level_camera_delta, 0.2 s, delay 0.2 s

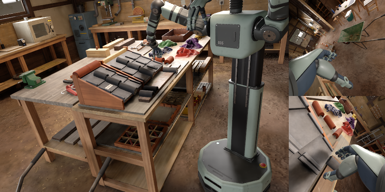R 25 541 1752, -8 100 -5, 50 8 86, 65, tips 13 1 104, 18 78 106, 3 78 105, -11 78 102. L 183 163 876, 0 100 0, 77 0 63, 81, tips 13 10 103, 18 -89 104, 3 -89 105, -11 -90 102. Base. Camera 1516, -6 44 89, 99 14 0

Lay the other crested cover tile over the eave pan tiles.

R580552513505496497499t500500500i500500500m500500500r500500500 L500500500500500500500 B500500500
